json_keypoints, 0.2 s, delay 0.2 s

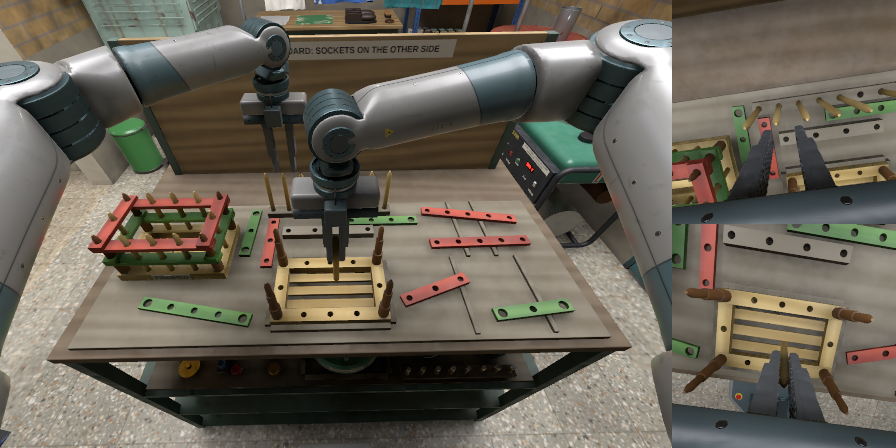R 487 -17 164, 1 0 -100, 0 -100 0, 11. L 734 101 188, -1 0 -100, 0 -100 0, 30. Base. Camera 152 -15 602, 68 -1 -73, -2 -100 -1
{"right": {"points": [485.0, -17.6, 284.1, 486.6, -1.9, 164.1, 486.6, -32.9, 164.1]}, "left": {"points": [735.6, 101.1, 307.7, 734.0, 76.4, 187.7, 733.9, 126.1, 187.8]}, "base": [0.0, 0.0, 0.000]}

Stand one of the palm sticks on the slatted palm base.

{"right": {"points": [426.1, -4.3, 257.7, 426.4, 5.9, 137.7, 426.4, -14.1, 137.7]}, "left": {"points": [744.1, 68.0, 300.6, 744.2, 43.6, 180.5, 744.1, 93.4, 180.7]}, "base": [0.0, 0.1, 0.000]}
